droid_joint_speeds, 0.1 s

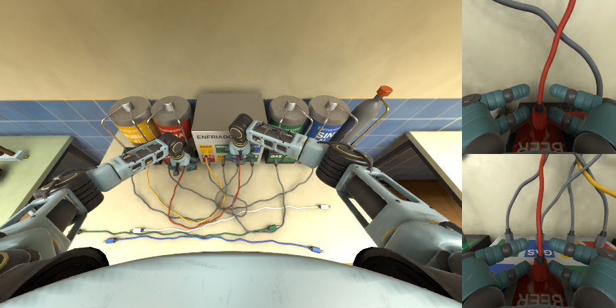R joints 60 14 -80 72 59 -82 -35, 505 -35 111, 4 0 -100, -5 100 -1, 24, tips 19 -21 109, 19 19 109, -19 20 109, -19 -20 109. L joints 45 36 -70 74 56 -70 -53, 501 231 26, 4 0 -100, 0 100 0, 24, tips 19 21 109, 19 -19 109, -19 -20 109, -19 20 109. Torso joints 868. Base. Head 0 56. Camera 127 2 715, 56 0 -83, 0 -100 0

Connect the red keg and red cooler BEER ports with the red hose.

[-0.01, 0.01, -0.01, 0.02, -0.01, 0.00, 0.02, 0.75, 0.000, 0.000, 0.000, 0.000, -0.017, -0.008, 0.000, 0.000, 0.000, 0.000, 0.013, -0.008, 0.00, 0.01, 0.00, 0.02, 0.00, -0.01, 0.01, 0.76, 0.000, -0.021, -0.003, 0.000, 0.000, 0.000, 0.000, 0.011, -0.004, 0.000, 0.000, 0.000, 0.000, 0.000, 0.000, 0.00, 0.00, 0.00]
